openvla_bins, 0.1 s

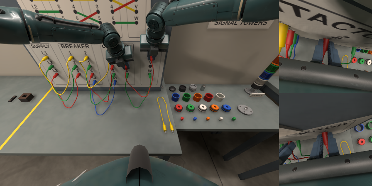R 57 -173 544, 0 28 96, 100 1 0, 12. L -69 -136 579, 16 28 95, 98 -13 -13, 12. Base. Head 0 44. Camera 495, 0 -72 -69

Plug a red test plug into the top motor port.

128 128 128 128 128 128 61 128 128 128 128 128 128 61 128 128 128 128 128
